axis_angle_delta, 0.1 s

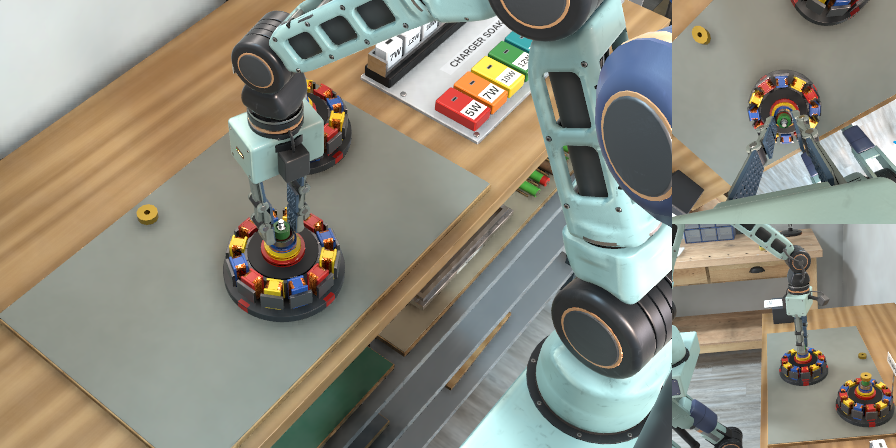R 459 42 121, 1 1 -100, -33 -95 -1, 29. Base. Camera -117 623 1106, 41 -49 -77, -77 -64 0

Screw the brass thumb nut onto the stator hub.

position: 0.0 0.0 1.4
base: 0.0 0.0 0.0
